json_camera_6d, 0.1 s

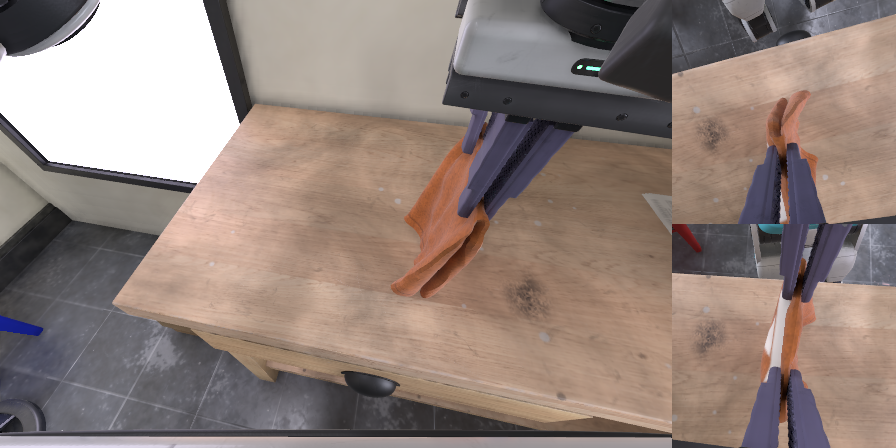R 172 -97 340, -9 82 57, -96 -23 18, 8. L 141 -20 280, 5 50 86, -95 -23 19, 8. Base. Head 0 52. Camera 590, 0 -62 -79
{"right": {"position": [0.172, -0.097, 0.340], "rotation": [-0.277, 0.527, -0.804, -0.957, -0.230, 0.179], "gripper": 0.008}, "left": {"position": [0.141, -0.020, 0.280], "rotation": [-0.294, 0.832, -0.470, -0.955, -0.232, 0.186], "gripper": 0.008}, "base": [0.000, 0.000, 0.000], "head": [0.001, 0.906]}

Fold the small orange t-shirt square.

{"right": {"position": [0.173, -0.089, 0.333], "rotation": [-0.221, 0.539, -0.813, -0.973, -0.184, 0.142], "gripper": 0.006}, "left": {"position": [0.149, -0.010, 0.274], "rotation": [-0.227, 0.842, -0.489, -0.973, -0.178, 0.146], "gripper": 0.007}, "base": [0.000, 0.000, 0.000], "head": [0.002, 0.906]}
